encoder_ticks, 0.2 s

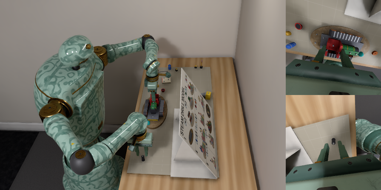R joints 104 44 -95 114 -123 104 -63, 467 -180 66, 0 -1 -100, -98 -18 0, 29. L joints 96 51 -80 126 129 -118 -56, 421 198 93, 0 0 -100, 18 -98 0, 45. Torso joints 233. Base. Camera 835 -980 1152, -29 71 -64, 95 30 -10
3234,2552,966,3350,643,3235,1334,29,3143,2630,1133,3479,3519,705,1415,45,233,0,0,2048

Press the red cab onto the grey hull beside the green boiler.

3235,2550,966,3346,644,3236,1332,30,3119,2631,1133,3479,3490,716,1405,36,232,0,0,2048
